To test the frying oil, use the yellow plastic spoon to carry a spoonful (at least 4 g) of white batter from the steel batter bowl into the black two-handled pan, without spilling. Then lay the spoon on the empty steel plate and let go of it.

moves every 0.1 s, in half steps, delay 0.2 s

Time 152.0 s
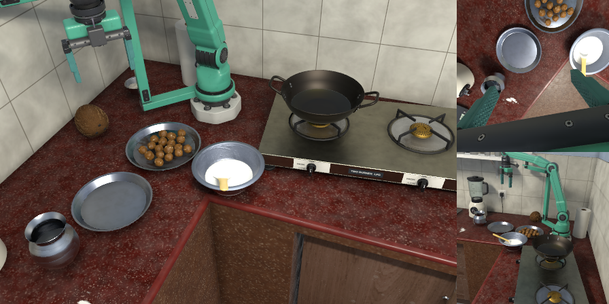C541 R427615458500600500591500541110

hold
R504504498
R510510497498502501494
R524524494495504503500
R539540489489506506493
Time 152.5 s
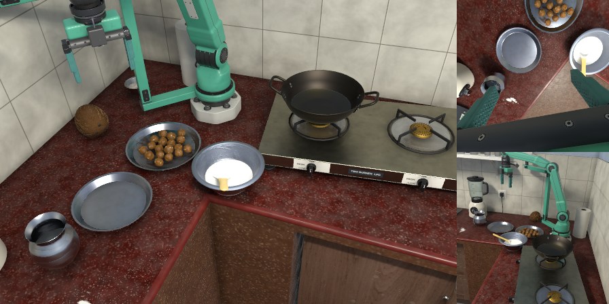C541 R428615458500600500591500541110

R559558483485508506500
R577576478480512506493
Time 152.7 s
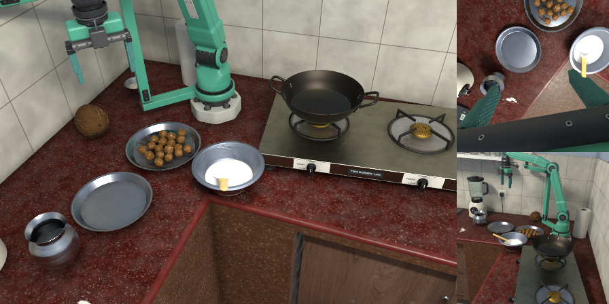C541 R429617457500600499592501540104

R588588475478514505500
R596594473475514504493
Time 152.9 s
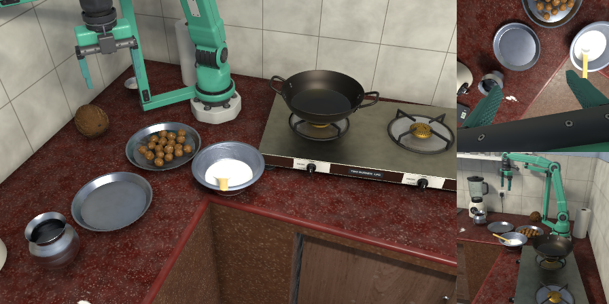C541 R432620457498600497592503538097

R600598471473514500500
R604598471472514499493
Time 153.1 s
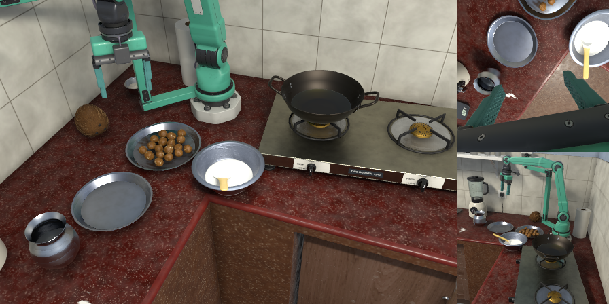C541 R440628454496599490594507534090

R604600471473514496500
R606600470472512494493
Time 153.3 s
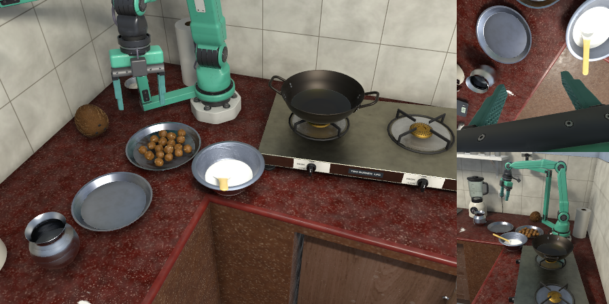C541 R447636452495598483595510530083

R606598470472512490500
R607598472471512488493
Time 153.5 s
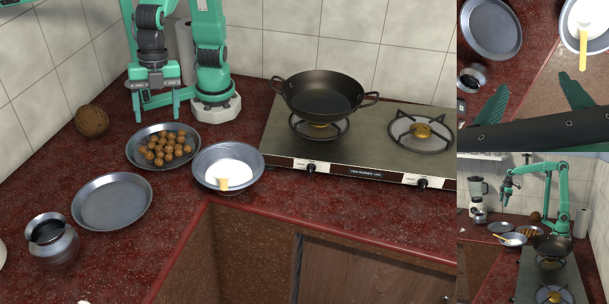C541 R455644449494597475596512525076

R607598472472512485500
R605596472474512484495
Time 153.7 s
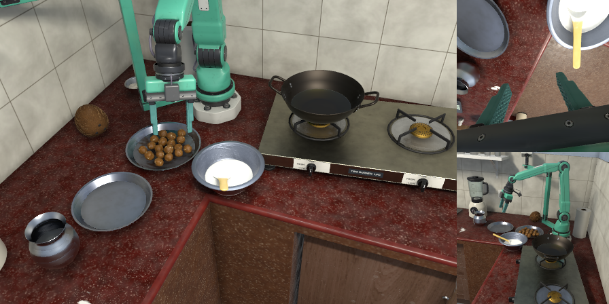C541 R463652447495595468597512521069

R597588474476510483500
R586576478480508483500
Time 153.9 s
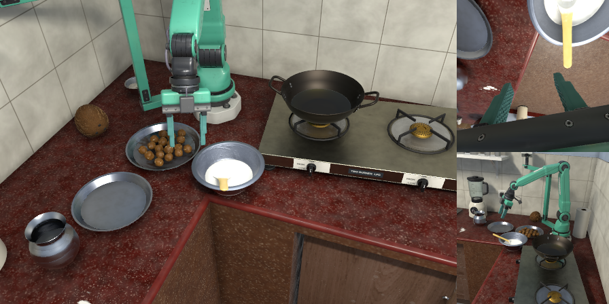C541 R470658445497593462598510517062

R566558484484506486500
R547542487490504489500
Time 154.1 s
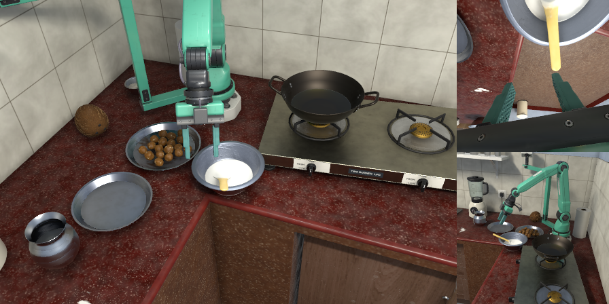C541 R480668442500589454599506513057

R529524492
R518512495496502497500
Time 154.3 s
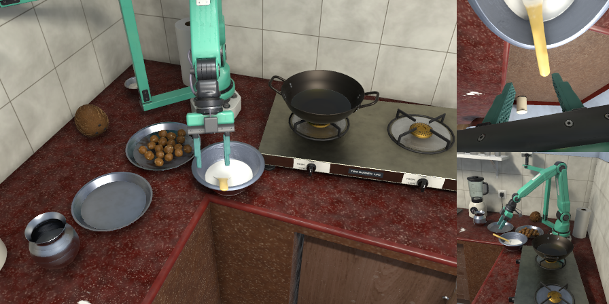C541 R486673440503586450599503510057

hold
hold
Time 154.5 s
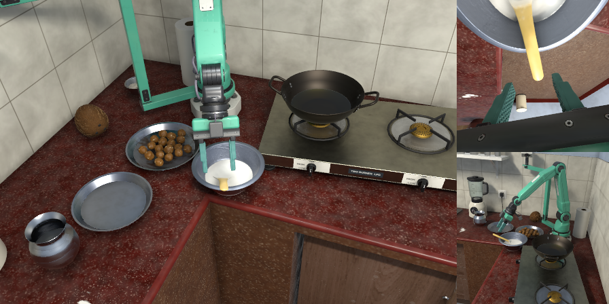C541 R488676440504585448600501509057

R500500500500500500500
R500500500
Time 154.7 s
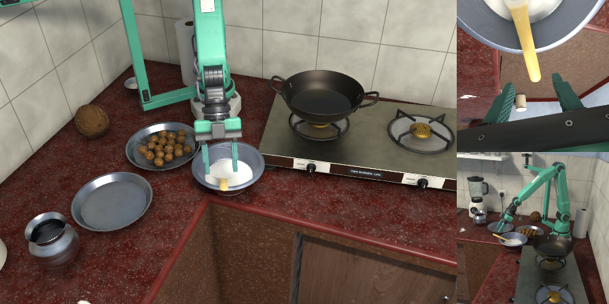C541 R489676439504585447600500509057

R500502500
R501510493
R502522486
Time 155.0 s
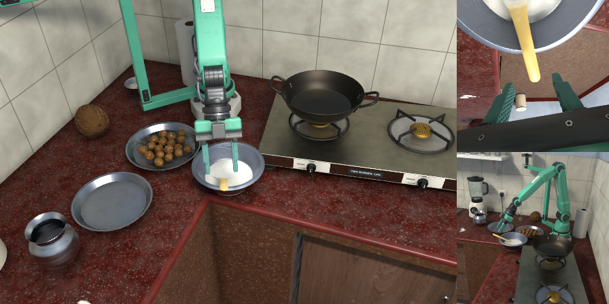C541 R489676439504585447600500509057

R503536476
R505546470
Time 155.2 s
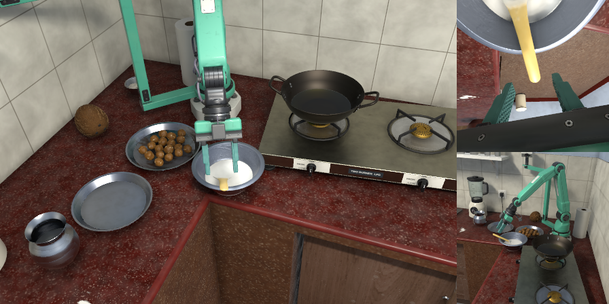C541 R489677439504585447600500509057

R505548470
R504544473
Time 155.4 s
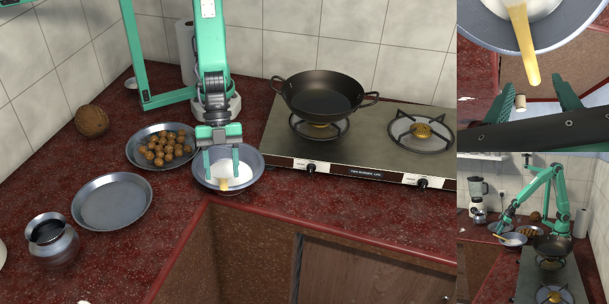C541 R490680437504585447600500509057

R503532480
R502522486497500499500
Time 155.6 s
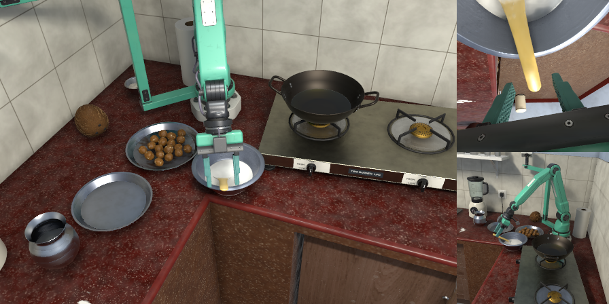C541 R490684434505585447600500509057

hold
R501506497
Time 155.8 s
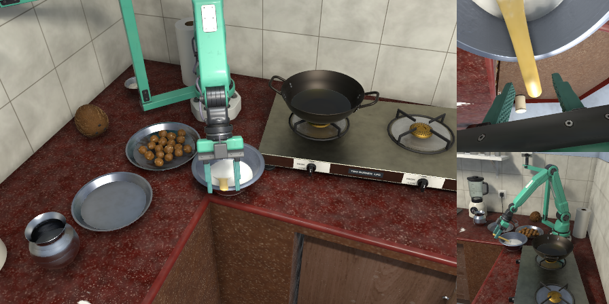C541 R490687433505585447600500509057

R500502500500500500500
R500500500500500500460
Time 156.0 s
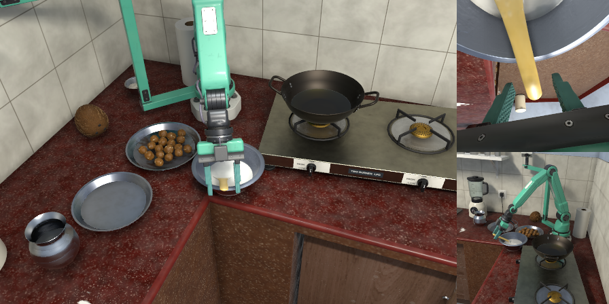C541 R490688432505584447600500509057

R500500500500500500460
R500500500500500500460
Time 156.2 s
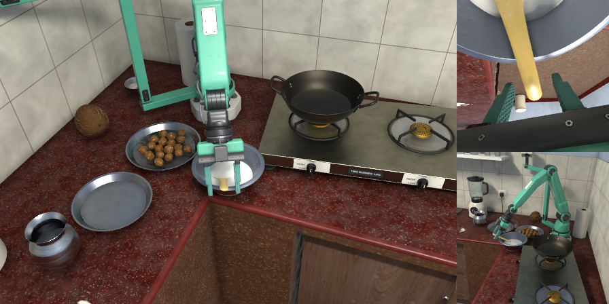C541 R490688432505584447600500509057

R500500500500500500466
hold
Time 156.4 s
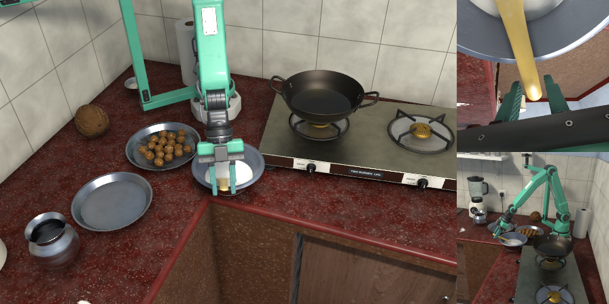C541 R490688432505584447600500509024

hold
hold
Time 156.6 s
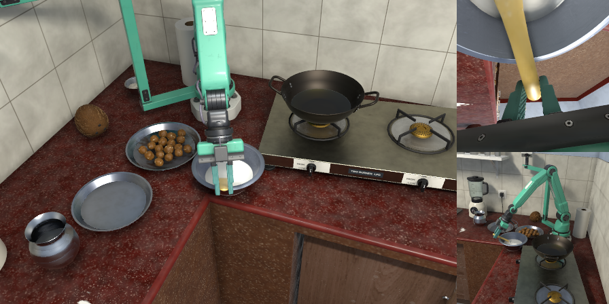C541 R490688432505584447600500509021

hold
R505494488507498501500
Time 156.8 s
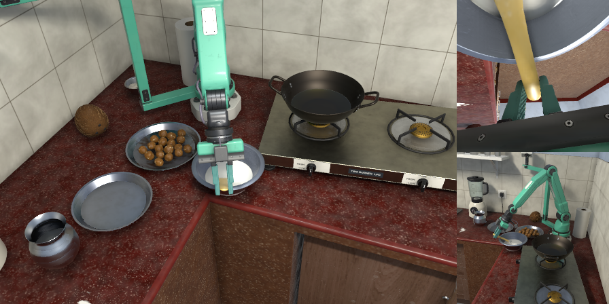C541 R490688432505584447600500509021

R511490478514498502500
R518492470524496503500
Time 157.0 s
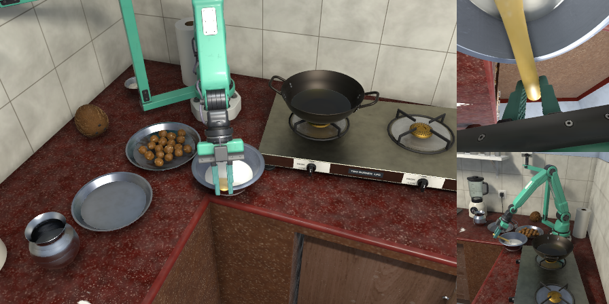C541 R490688432505584447600500509021

R520498474533496503500
R517504480545498504500
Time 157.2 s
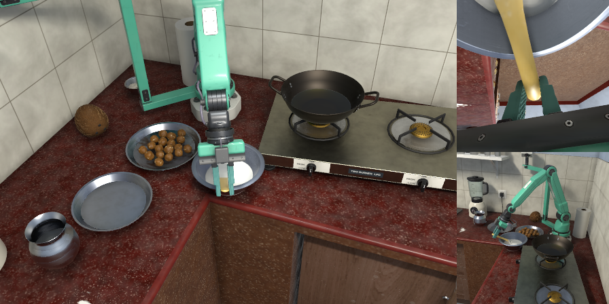C541 R491687430505587451600500510021

R514504488553498506500
R508502494557498506500
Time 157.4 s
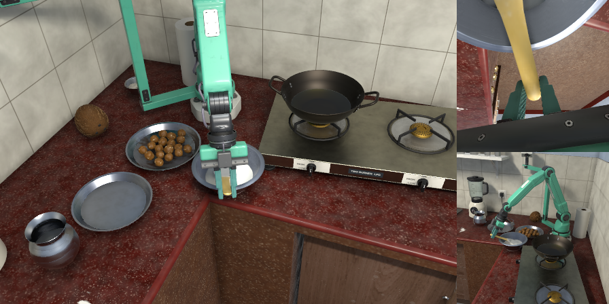C541 R493687428504591459599500511021

R504494500556498507500
R501484502548500506500
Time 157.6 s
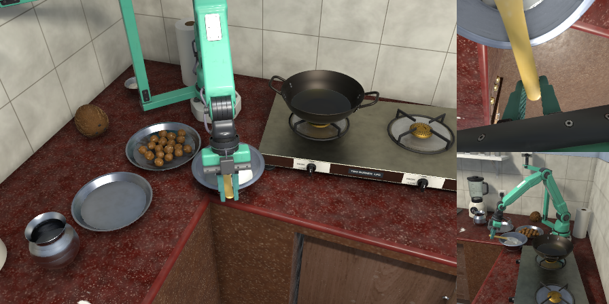C541 R494687427503595470599500511021

R500470504539500505500
R499456503524500503500
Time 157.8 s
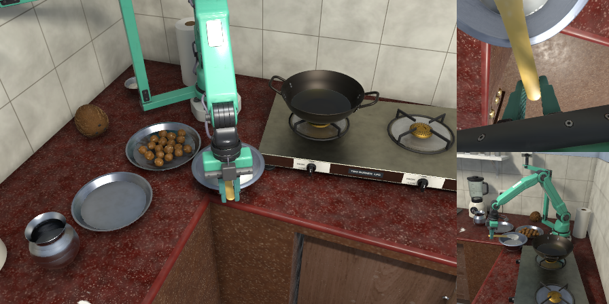C541 R494687427501599489599500512021

R499444503
R500436500
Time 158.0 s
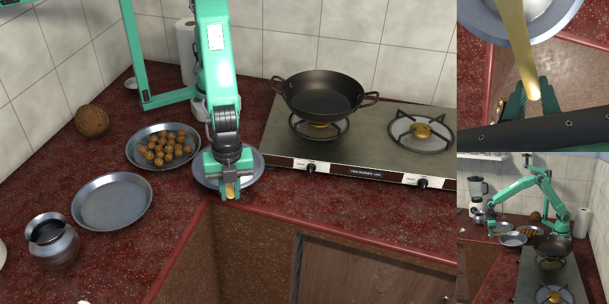C541 R494684427500600500599500512021

R500434500
R500434500
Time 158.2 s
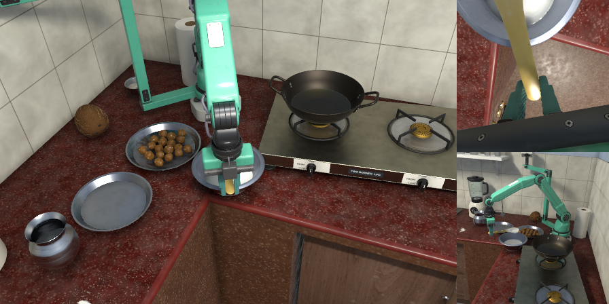C541 R494681427500600503599500512021

R500434500
R500438500
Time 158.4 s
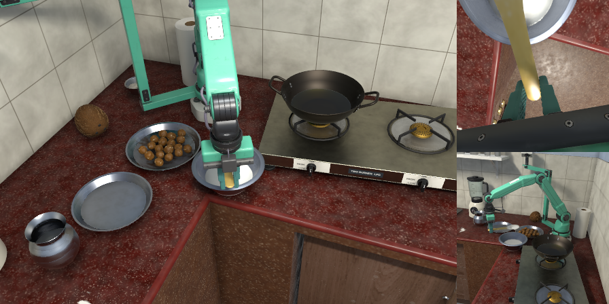C541 R494675427500600503599500512021

R500446500
R500460500
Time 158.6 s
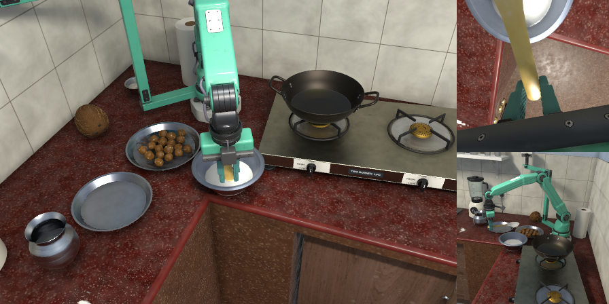C541 R494669427500600503599500512021

R500472500
hold
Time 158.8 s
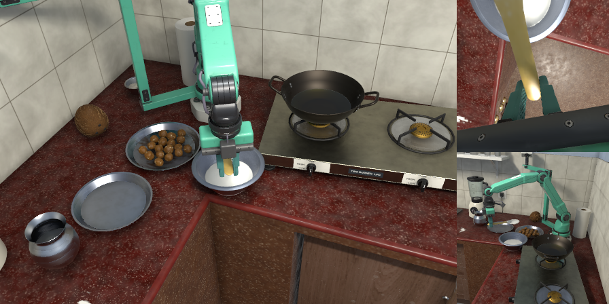C541 R494665427500600503599500512021

hold
hold
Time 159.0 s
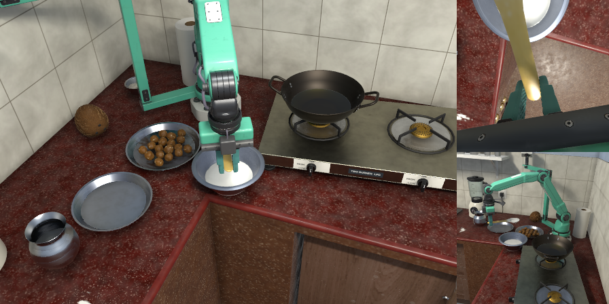C541 R494663427500600503599500512021

hold
hold
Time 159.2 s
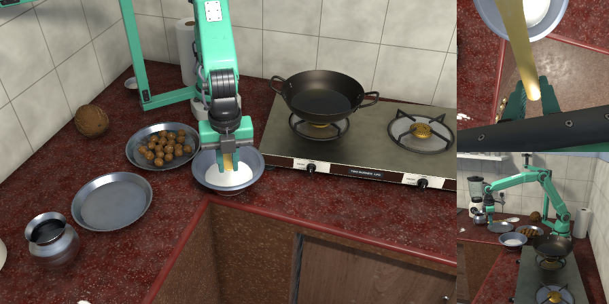C541 R494662427500600503599500512021

hold
hold
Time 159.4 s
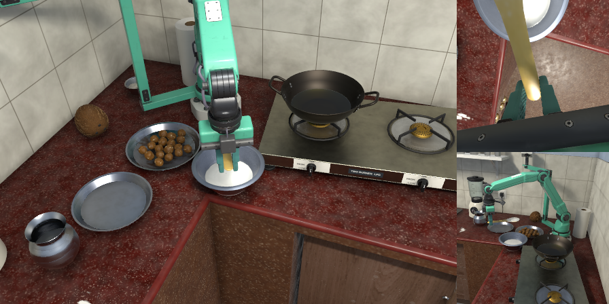C541 R494662427500600503599500512021

hold
R506498503
